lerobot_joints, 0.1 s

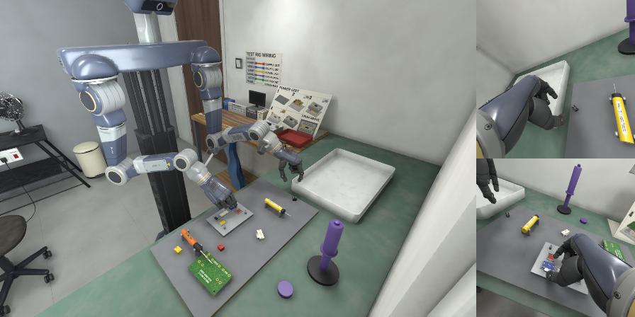R joints -23 -3 -12 105 -8 -58 43, 414 27 60, 5 38 -92, 100 -1 5, 19, tips 15 23 125, 15 70 126, 7 43 71, -10 41 63, -22 40 57. L joints 0 10 1 103 -19 -69 29, 528 263 108, 19 4 -98, -86 -48 -18, 24, tips 15 -19 124, 15 -73 125, 6 -43 75, -10 -40 66, -21 -39 60. Torso joints 654. Base. Camera 897 -364 631, -63 58 -52, 68 73 -2
{"right_j1.pos": -22.8, "right_j2.pos": -2.7, "right_j3.pos": -11.5, "right_j4.pos": 105.2, "right_j5.pos": -8.1, "right_j6.pos": -58.2, "right_j7.pos": 43.2, "right_grip.pos": 19, "right_thumb_x.pos": 14.6, "right_thumb_y.pos": 22.6, "right_thumb_z.pos": 125.1, "right_index_x.pos": 14.6, "right_index_y.pos": 69.6, "right_index_z.pos": 125.9, "right_middle_x.pos": 6.6, "right_middle_y.pos": 42.8, "right_middle_z.pos": 71.1, "right_ring_x.pos": -9.7, "right_ring_y.pos": 41.3, "right_ring_z.pos": 62.7, "right_little_x.pos": -21.8, "right_little_y.pos": 40.4, "right_little_z.pos": 56.6, "left_j1.pos": -0.1, "left_j2.pos": 10.4, "left_j3.pos": 0.9, "left_j4.pos": 102.5, "left_j5.pos": -19.5, "left_j6.pos": -69.1, "left_j7.pos": 28.9, "left_grip.pos": 25, "left_thumb_x.pos": 15.2, "left_thumb_y.pos": -18.9, "left_thumb_z.pos": 124.4, "left_index_x.pos": 15.0, "left_index_y.pos": -72.9, "left_index_z.pos": 125.3, "left_middle_x.pos": 6.2, "left_middle_y.pos": -43.3, "left_middle_z.pos": 74.6, "left_ring_x.pos": -9.8, "left_ring_y.pos": -40.3, "left_ring_z.pos": 66.1, "left_little_x.pos": -21.0, "left_little_y.pos": -38.8, "left_little_z.pos": 60.1, "t1.pos": 653.5, "forward.pos": 0.0, "left.pos": 0.0, "turn_left.pos": 0.0}

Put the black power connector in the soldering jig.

{"right_j1.pos": -22.1, "right_j2.pos": -6.5, "right_j3.pos": -10.4, "right_j4.pos": 111.6, "right_j5.pos": -11.2, "right_j6.pos": -58.3, "right_j7.pos": 37.9, "right_grip.pos": 18, "right_thumb_x.pos": 14.4, "right_thumb_y.pos": 23.7, "right_thumb_z.pos": 124.1, "right_index_x.pos": 14.4, "right_index_y.pos": 70.2, "right_index_z.pos": 125.8, "right_middle_x.pos": 6.6, "right_middle_y.pos": 42.8, "right_middle_z.pos": 73.1, "right_ring_x.pos": -9.7, "right_ring_y.pos": 41.3, "right_ring_z.pos": 63.9, "right_little_x.pos": -21.8, "right_little_y.pos": 40.4, "right_little_z.pos": 58.4, "left_j1.pos": -3.1, "left_j2.pos": 17.0, "left_j3.pos": 0.4, "left_j4.pos": 92.2, "left_j5.pos": -26.6, "left_j6.pos": -75.5, "left_j7.pos": 41.3, "left_grip.pos": 17, "left_thumb_x.pos": 15.2, "left_thumb_y.pos": -24.1, "left_thumb_z.pos": 124.4, "left_index_x.pos": 15.0, "left_index_y.pos": -69.0, "left_index_z.pos": 125.2, "left_middle_x.pos": 6.2, "left_middle_y.pos": -43.3, "left_middle_z.pos": 74.6, "left_ring_x.pos": -9.9, "left_ring_y.pos": -40.6, "left_ring_z.pos": 66.5, "left_little_x.pos": -20.8, "left_little_y.pos": -38.8, "left_little_z.pos": 60.0, "t1.pos": 653.5, "forward.pos": 0.0, "left.pos": 0.0, "turn_left.pos": 0.0}
